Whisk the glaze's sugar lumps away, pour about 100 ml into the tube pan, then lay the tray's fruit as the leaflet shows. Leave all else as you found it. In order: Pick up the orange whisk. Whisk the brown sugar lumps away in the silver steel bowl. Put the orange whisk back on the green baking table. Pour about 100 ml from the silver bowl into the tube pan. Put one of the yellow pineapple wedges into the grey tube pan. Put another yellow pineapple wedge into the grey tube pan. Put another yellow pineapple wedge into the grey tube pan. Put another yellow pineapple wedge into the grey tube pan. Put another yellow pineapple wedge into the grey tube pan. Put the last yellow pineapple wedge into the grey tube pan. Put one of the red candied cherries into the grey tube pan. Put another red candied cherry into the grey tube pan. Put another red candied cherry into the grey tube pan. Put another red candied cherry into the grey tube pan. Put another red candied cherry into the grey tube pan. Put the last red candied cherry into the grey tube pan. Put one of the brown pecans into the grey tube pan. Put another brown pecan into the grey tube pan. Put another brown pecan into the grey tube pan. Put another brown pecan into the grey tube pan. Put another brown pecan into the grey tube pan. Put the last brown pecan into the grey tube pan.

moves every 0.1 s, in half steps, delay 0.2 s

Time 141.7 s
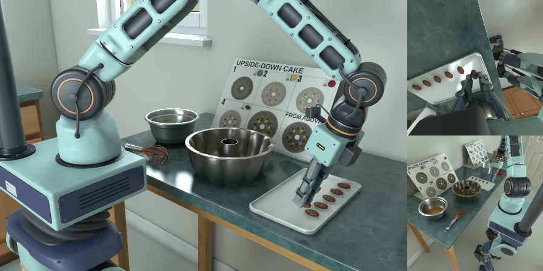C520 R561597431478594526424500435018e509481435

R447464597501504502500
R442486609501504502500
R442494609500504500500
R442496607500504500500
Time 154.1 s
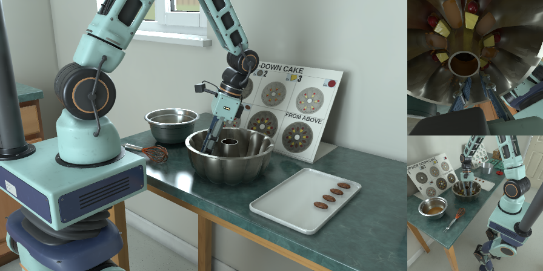C520 R507600498466594498503500400028e485467464

R571456450501520502500
R595488433501522502500
R607508423499522502500
R610512420498522501500
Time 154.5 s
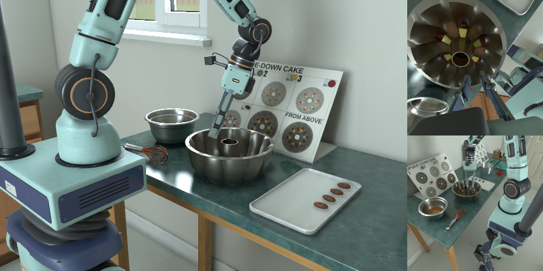C520 R516582492467594503491500400028e478462457

R608510421500522500500e566534477
R605510424499522498500e565538473
R606510421499522498500
R605510424499520498500
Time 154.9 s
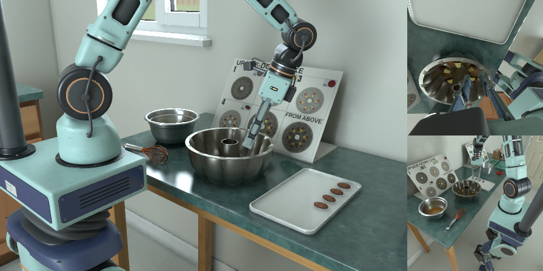C520 R539584476466594509474500403028e492469453

R607512423499522498500
R605518426499522498500
R586540439500522500500
R566562454499520498500
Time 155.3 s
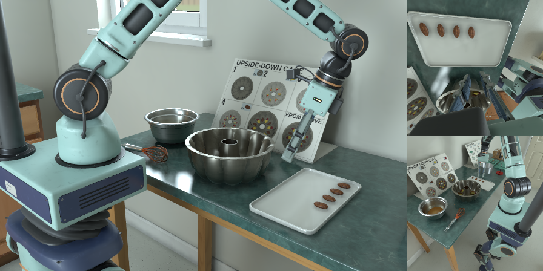C520 R562586459468594514459500409028e507479448

R536564475499514498500
R514548492499508498500
R502524501
R499510502499502498500
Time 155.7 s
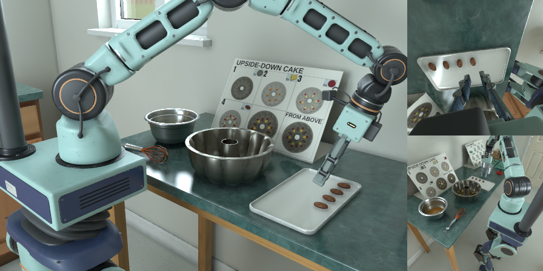C520 R577597448470594519447500415028e519493442

hold
hold
hold
hold
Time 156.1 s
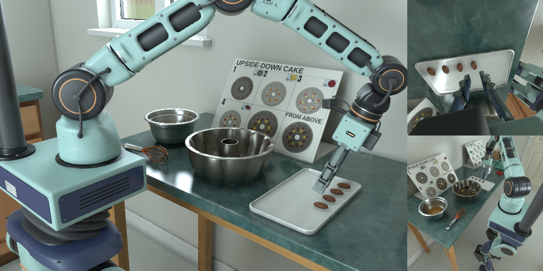C520 R577600448471594519445500416028e519494442

R499510498
R499520498500502500500
R499536498
R499544498500502500500
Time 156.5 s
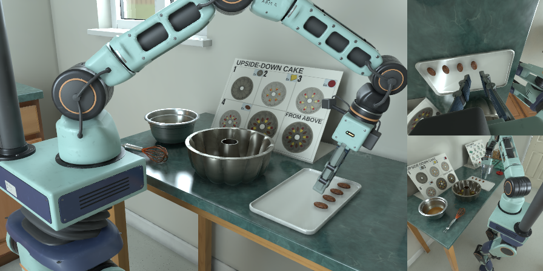C520 R577601448471594519445500416028e519494442

R499540498
R498530499
R500514500
hold
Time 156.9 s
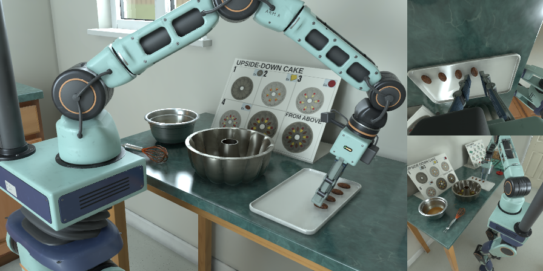C520 R577609448471594519444500417028e522498442

hold
R500500500499500498488
hold
hold
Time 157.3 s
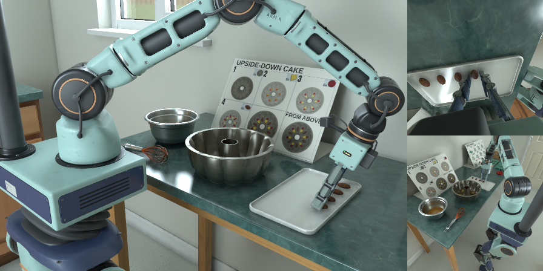C520 R577611448471594519444500417028e522499442

hold
hold
hold
R500484500500494500500
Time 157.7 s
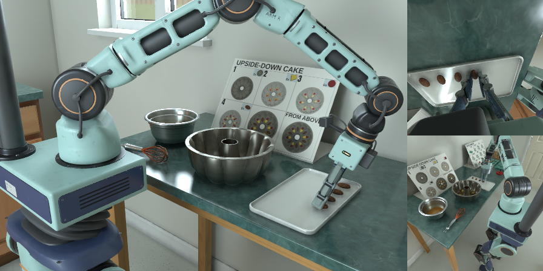C520 R577611448472594519444500417018e522499442

R500462500500486500500
R498430501500472500500
R494406502499460502500
R477396513499446502500
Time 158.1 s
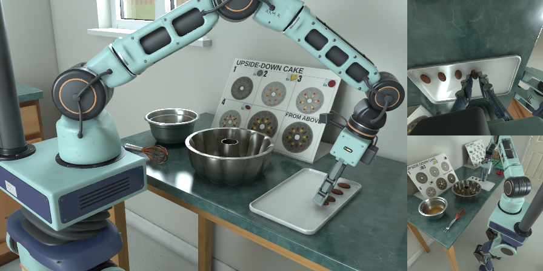C520 R577607448471594518448500415018e521497442

R456402527501434502500
R427428544501430502500
R405460559499430502500
R396484564499434502500
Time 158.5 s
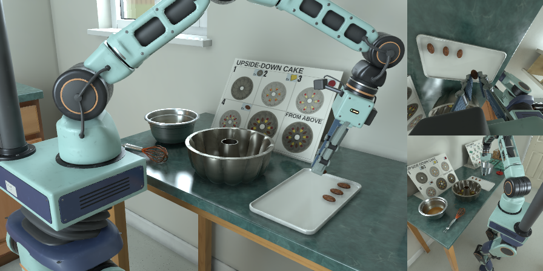C520 R572587450467594506484500401018e514487446

R394492566501436502500
R394496564501438502500
R396496564501438502500
R396494566501438502500
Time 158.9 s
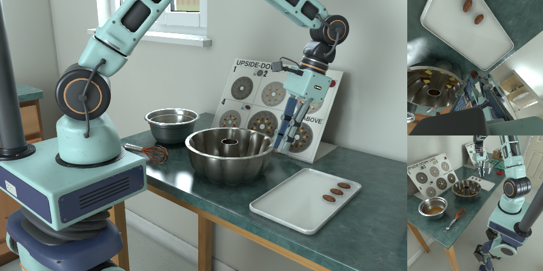C520 R550581464468594488534500406018e498473454

R396496566501438502500
R410504557498444501500
R426514547499450502500
R456526527501466502500
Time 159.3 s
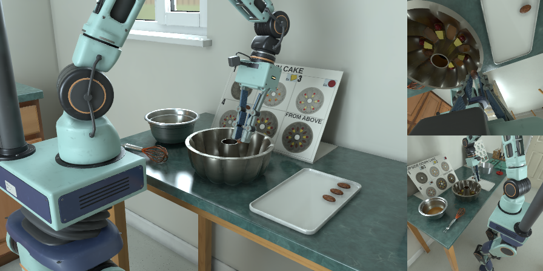C520 R527580477477594475573500432018e482464458

R482532511502482501500
R497520503501494502500
hold
hold
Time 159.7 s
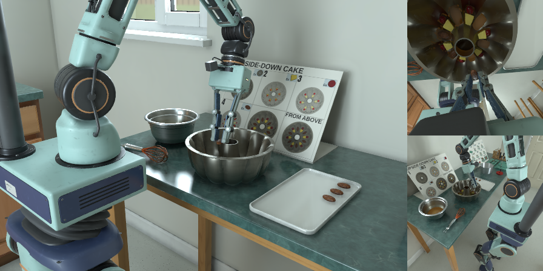C520 R517585484485594469589499454018e477463461

hold
R500514500502500499500
R499532502
R498558501e533518513
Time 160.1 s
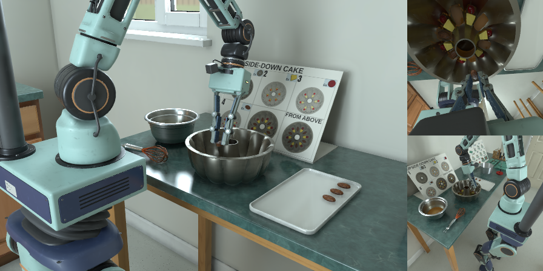C520 R516586484484594469589500455018e478463461

R499576502e543526519
R500580500
R501568502
R500548500
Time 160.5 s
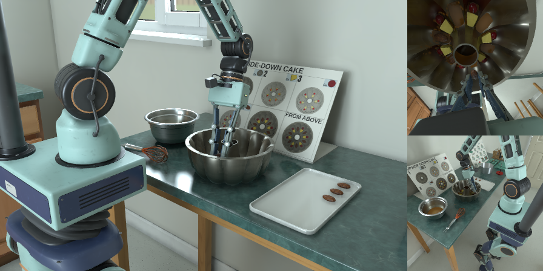C520 R516597484484594469589500455018e484467464

R500532500501498498503
R500514500
R498504501
hold
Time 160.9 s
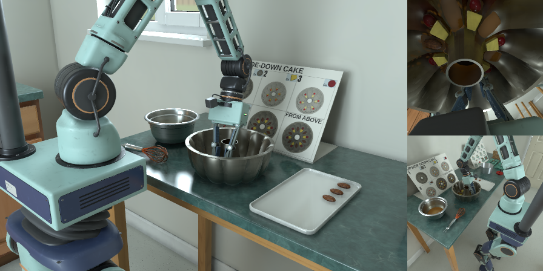C520 R516608484485594469589500455020e490472468

hold
R500486500502506499500
R500466500504512499507
R500434500507522496500
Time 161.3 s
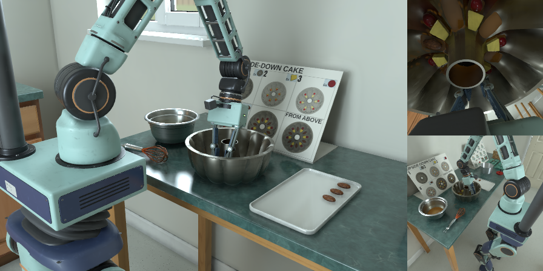C520 R516609484485594470590500456021e490472468

R500410500508532493500
R512400497510540491500
R530408487509548487500
R562442476507558481500
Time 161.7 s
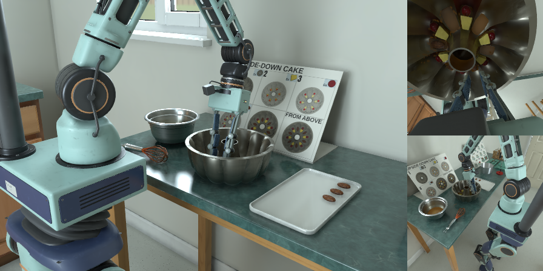C520 R516596484484596477582499442028e482465461

R591478463504566478500
R610500455501570475500
R615508452500568473500
R615510452500568471500
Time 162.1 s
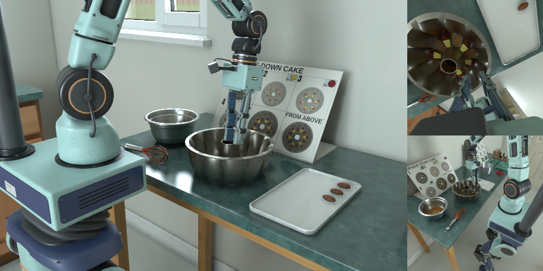C520 R528583480490599488551495414028e475460454

R615510452500568471500
R616510454500566471500
R617512451502568470500
R614516454500568471500
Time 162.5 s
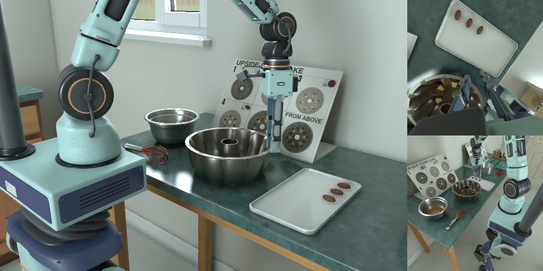C520 R553585470503599490501490401028e482464455

R608522456498568471500
R586544467496564472500
R558562477493556477500
R530558489493540483500
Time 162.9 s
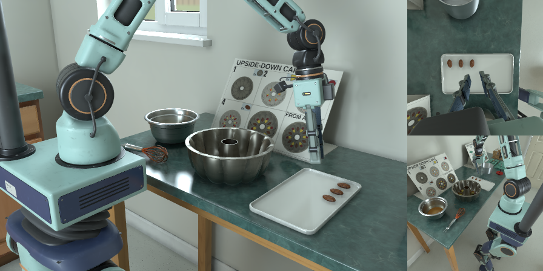C520 R577588460517597485450495414028e493471460

R512540499495522489500
R500522500
hold
hold
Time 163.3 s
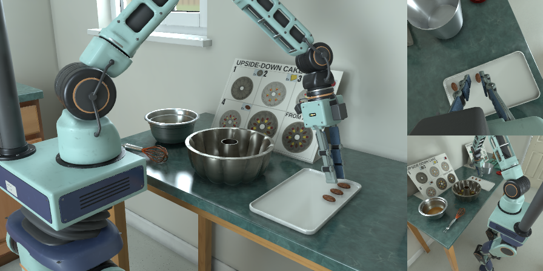C520 R586599456522594475425500434028e500480470

hold
hold
hold
hold
